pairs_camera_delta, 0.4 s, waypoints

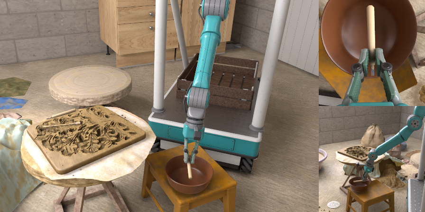R 113 198 1176, -12 97 20, -99 -11 -8, 12. Camera 1059, 3 -88 -47

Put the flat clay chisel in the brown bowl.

position x=+0 y=+26 z=+19 rotation rx=-0.1 ry=+0.4 rz=+0.2 grip=+16
